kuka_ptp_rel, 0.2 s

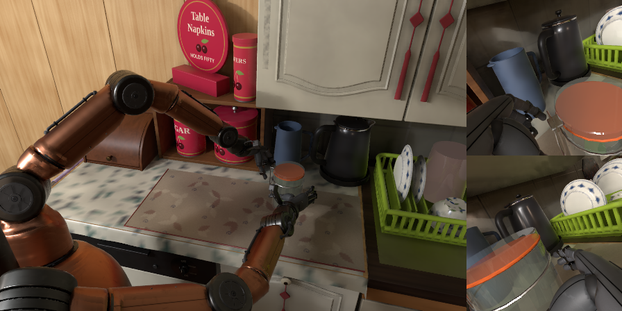R joints 22 111 84 54 -152 9 114, 733 91 70, 31 92 -25, 95 -32 0, 81, tips 8 -30 91, 18 109 91, 3 108 93, -11 108 91. L joints -7 53 -17 80 -2 1 38, 698 164 119, 27 -44 -86, -85 -52 0, 40, tips 12 -3 105, 13 -75 105, 5 -37 62, -8 -34 56. Torso joints 171. Camera 133 -594 741, 42 74 -52, 87 -50 -1

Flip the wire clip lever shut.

R: PTP_REL {A1 0.87, A2 -0.21, A3 -0.11, A4 1.21, A5 0.08, A6 0.43, A7 -0.09}
R: SET_middle({middle_x 0.5, middle_y 1.5, middle_z -1.0})
R: SET_ring({ring_x 0.2, ring_y 1.5, ring_z -1.9})
L: PTP_REL {A1 0.31, A2 -0.57, A3 0.24, A4 0.71, A5 -0.19, A6 -0.25, A7 -0.23}
L: GRIP(40.0)
